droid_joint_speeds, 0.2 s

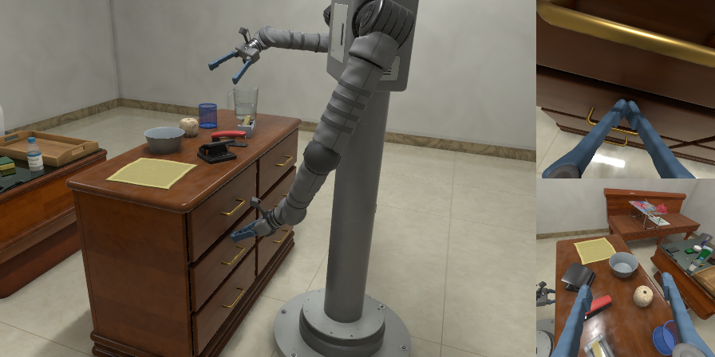R joints -43 63 40 122 113 -49 140, 461 -409 652, 70 50 -51, 68 -69 26, 124. L joints 25 9 -106 52 -39 -51 -38, 417 -13 137, 75 -33 -58, -37 -93 4, 0. Camera 426 1413 956, -8 -92 -38, -100 7 2

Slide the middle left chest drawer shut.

[0.00, 0.00, -0.01, 0.00, 0.00, 0.00, 0.00, 0.00, -0.01, -0.02, 0.00, -0.04, -0.05, 0.00, 0.05, 1.00]
